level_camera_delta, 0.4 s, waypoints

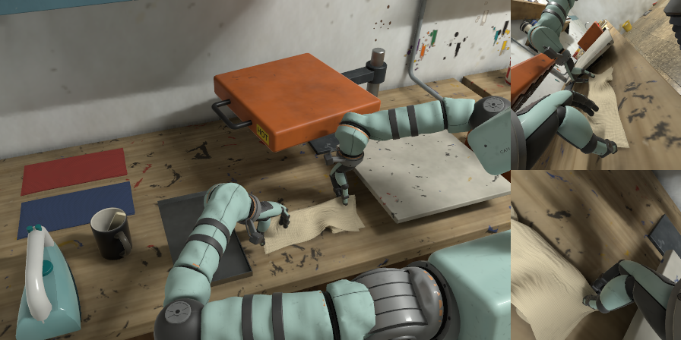R 216 809 917, 17 85 -50, -27 53 80, 1, tips 14 29 105, 18 42 106, 3 43 106. L 34 790 785, 10 99 10, -72 15 -68, 58, tips 12 -4 105, 17 -75 105, 4 -75 105. Camera 832, -1 61 79, 100 1 0

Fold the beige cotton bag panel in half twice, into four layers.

R500500500500500500499t499503499i500498499m500499500 L511499503495518505501t500500500i500500500m500500500
